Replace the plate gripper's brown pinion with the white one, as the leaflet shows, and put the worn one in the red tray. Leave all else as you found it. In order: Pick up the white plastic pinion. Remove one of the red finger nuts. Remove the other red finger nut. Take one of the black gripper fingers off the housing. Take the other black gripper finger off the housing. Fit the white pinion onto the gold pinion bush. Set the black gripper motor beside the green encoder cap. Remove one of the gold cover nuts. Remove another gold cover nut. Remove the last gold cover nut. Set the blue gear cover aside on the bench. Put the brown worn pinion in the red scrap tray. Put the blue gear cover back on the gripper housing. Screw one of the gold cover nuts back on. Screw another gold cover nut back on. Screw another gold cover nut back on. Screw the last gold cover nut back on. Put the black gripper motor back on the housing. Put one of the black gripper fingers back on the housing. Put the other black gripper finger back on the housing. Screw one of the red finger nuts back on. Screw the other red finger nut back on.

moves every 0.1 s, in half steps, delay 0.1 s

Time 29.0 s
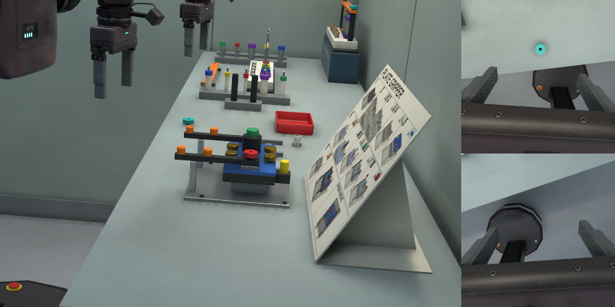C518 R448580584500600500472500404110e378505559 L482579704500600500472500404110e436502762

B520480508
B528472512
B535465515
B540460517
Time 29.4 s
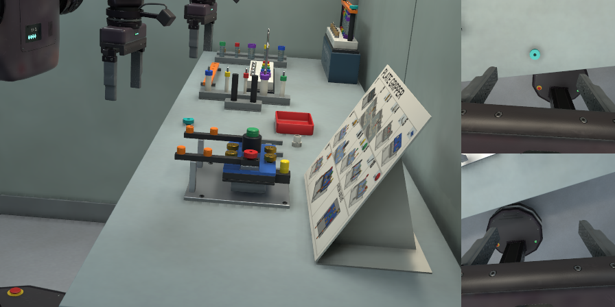C518 R455579577500600499475499403110e386505550 L487580698500600500475500403110e439502753

B543457518
B544457519
B543458519
B540461517
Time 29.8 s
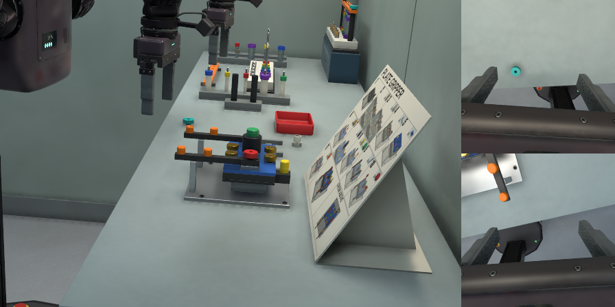C518 R474580559500600500480500402110e406505529 L499580681500600500480500402110e448502736

B535465515
B528472512
B520480509
B512488505
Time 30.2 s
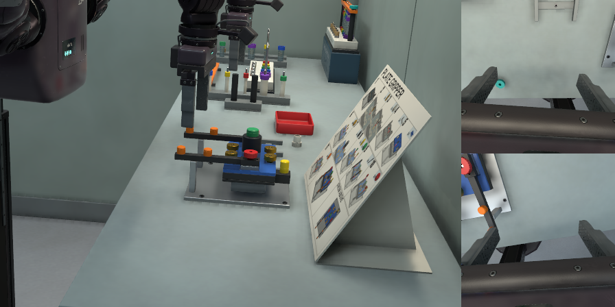C518 R491580545500600500485500401110e424505512 L510580668500600500485500401110e456502721

hold
hold
hold
hold
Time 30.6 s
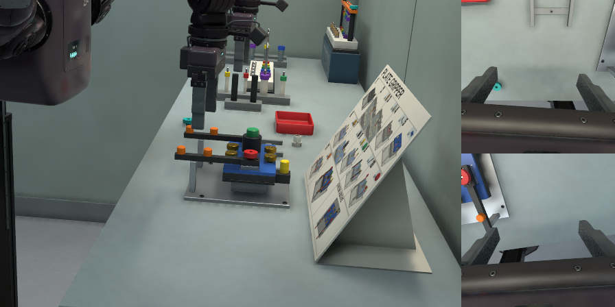C518 R493579543500600500486500401110e427505509 L511579667500600500486500401110e457502719

hold
hold
hold
hold
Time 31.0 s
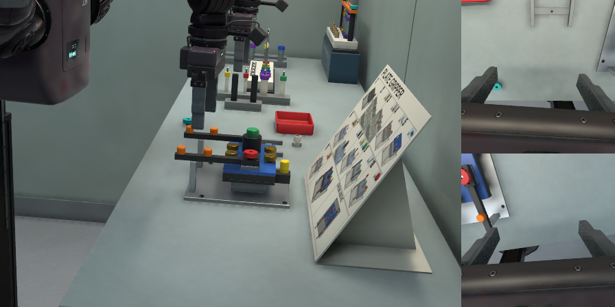C518 R494580543500600500486500401110e428505510 L512580667500600500486500401110e458502718

L518510501500500500460
L544522501500500500460
L566532501500500500460
L578536502
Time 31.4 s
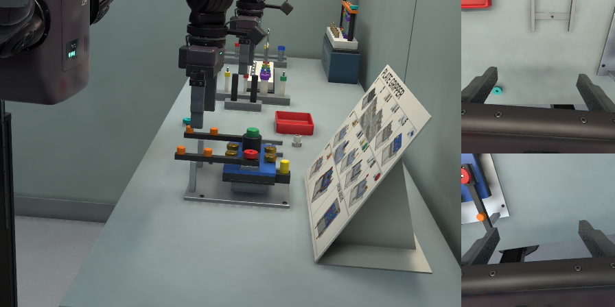C518 R493579544500600500486500401110e428505509 L516582667500600500486500401110e461502715

L582540502500500498460e546516449
L582540502500500498460e546520443
L580538504500500498460e547528439
L576536502500500498473e545532439
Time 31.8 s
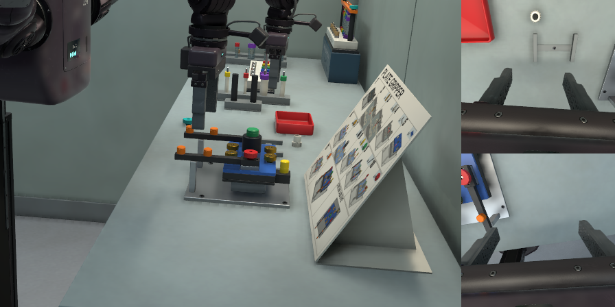C518 R494580543500600500486500401110e428505509 L535591667499600500486500401063e471506705

L564530501
L548522502
L526512502
hold
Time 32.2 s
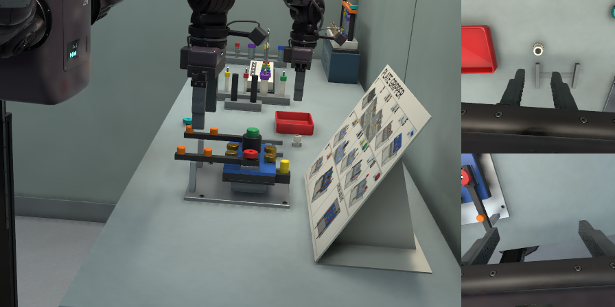C518 R494580543500600500486500401110e428505509 L549598668499600500486500401036e479512694

hold
hold
hold
hold
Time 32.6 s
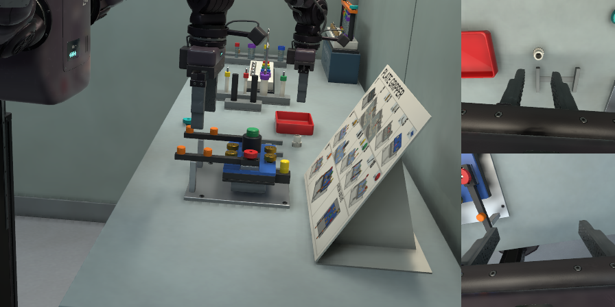C518 R494580543500600500486500401110e427505509 L550598668500600500486500401036e479513693

L498500502
L498500504
L498500504
hold
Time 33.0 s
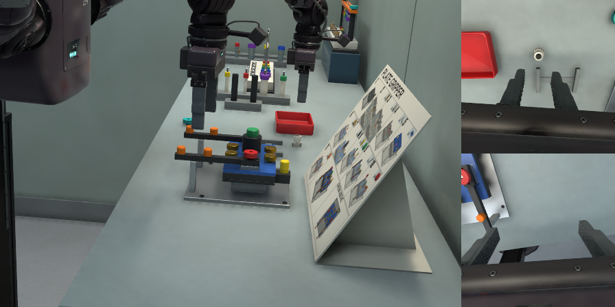C518 R494580543500600500486500401110e428505509 L551598668500600500486500401036e479513693

hold
L496526500498500500500
L496552500e516538507
L496564502e519548507
